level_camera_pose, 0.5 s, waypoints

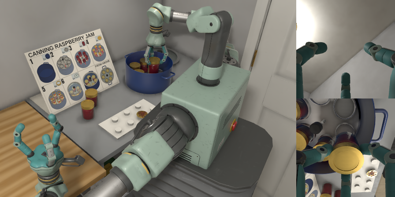R 74 753 1379, 1 100 -4, 28 -5 -96, 52, tips 0 -32 146, 29 17 146, -31 18 146. L -239 531 589, 0 -100 0, 43 0 90, 72, tips 0 43 147, 38 -22 147, -39 -22 147. Base. Camera 926, 3 58 81, 100 -6 0
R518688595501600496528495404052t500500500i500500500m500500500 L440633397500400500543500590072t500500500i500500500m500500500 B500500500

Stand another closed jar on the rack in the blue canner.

R519702595501600495529495404037t500517494i478487491m522487491 Lt500499500i499499499m501500500
